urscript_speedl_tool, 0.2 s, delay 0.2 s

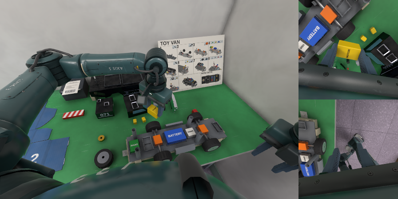R 327 357 113, 0 100 1, 55 1 -83, 42. L 20 375 308, 0 100 1, -75 0 66, 49. Base. Head 16 46. Camera 511, 0 72 70, 100 0 0

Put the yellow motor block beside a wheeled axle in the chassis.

speedl(in_tool([0.000, 0.000, 0.000, 0.00, 0.00, 0.00]), a=5) # right
rq_move(159) # right
speedl(in_tool([0.125, -0.126, 0.068, 0.02, 0.00, 1.05]), a=5) # left
rq_move(165) # left
set_base([0.000, 0.000, 0.00])
set_head([0.00, 0.00])
